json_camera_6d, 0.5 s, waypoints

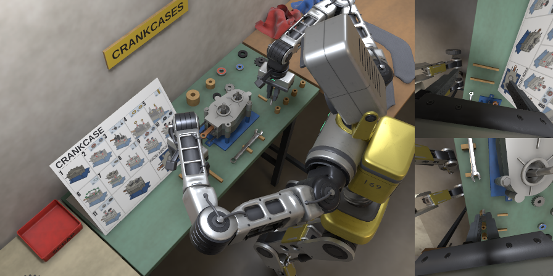R 224 -146 1493, 1 56 83, -85 -44 30, 12. L -53 83 1259, 0 56 83, -75 -54 37, 110. Base. Camera 1282, 0 -56 -83
{"right": {"position": [0.224, -0.146, 1.493], "rotation": [-0.533, 0.705, -0.468, -0.846, -0.438, 0.303], "gripper": 0.012}, "left": {"position": [-0.053, 0.083, 1.259], "rotation": [-0.656, 0.628, -0.420, -0.755, -0.543, 0.368], "gripper": 0.110}, "base": [0.000, 0.000, 0.000]}

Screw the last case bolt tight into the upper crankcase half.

{"right": {"position": [0.172, -0.132, 1.447], "rotation": [0.187, 0.816, -0.548, -0.982, 0.157, -0.100], "gripper": 0.007}, "left": {"position": [-0.053, 0.083, 1.259], "rotation": [-0.656, 0.628, -0.419, -0.755, -0.543, 0.368], "gripper": 0.110}, "base": [0.000, 0.000, 0.000]}
